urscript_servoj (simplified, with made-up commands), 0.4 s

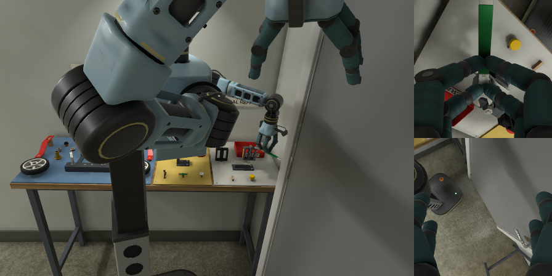R joints 71 145 -19 102 -24 115 -135, 141 -398 658, 43 29 -86, 71 -70 12, 112, tips 19 -66 131, 19 66 131, -19 66 131, -19 -66 131. L joints 63 39 -77 86 -111 84 -111, 506 185 143, 0 0 -100, -92 -39 0, 0, tips 18 8 127, 19 -6 127, -19 -7 128, -19 8 128. Torso joints 844. Base. Camera -113 -715 731, 31 83 -46, 95 -32 6
right: servoj([1.2402, 2.5290, -0.3285, 1.7782, -0.4158, 2.0098, -2.3490])
right: rq_move(0)
right: set_thumb([0.019, -0.066, 0.131])
right: set_index([0.019, 0.066, 0.131])
right: set_middle([-0.019, 0.066, 0.131])
right: set_ring([-0.019, -0.066, 0.131])
left: servoj([1.0922, 0.6746, -1.3449, 1.5089, -1.9337, 1.4676, -1.9304])
left: rq_move(255)
left: set_thumb([0.018, 0.008, 0.127])
left: set_index([0.019, -0.006, 0.127])
left: set_middle([-0.019, -0.007, 0.128])
left: set_ring([-0.019, 0.008, 0.128])
set_torso([0.844])
set_base([0.000, 0.000, 0.0000])

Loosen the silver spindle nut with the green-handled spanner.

left: servoj([1.1623, 0.6106, -1.3773, 1.2297, -1.8663, 1.4145, -2.7552])
left: set_thumb([0.019, -0.020, 0.106])
left: set_index([0.019, 0.033, 0.089])
left: set_middle([-0.019, 0.033, 0.088])
left: set_ring([-0.019, -0.033, 0.088])
set_base([0.000, 0.000, 0.0001])
